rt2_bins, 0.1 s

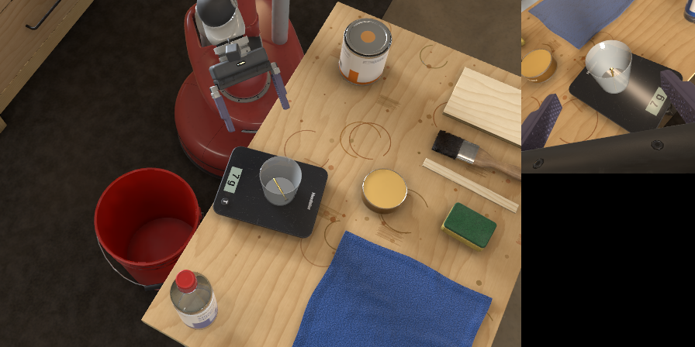R 514 -82 178, 81 12 -58, 15 -99 0, 110. Camera 1129 -250 1274, -40 11 -91, 29 96 -1

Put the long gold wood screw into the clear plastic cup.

1 128 128 128 128 128 128 1
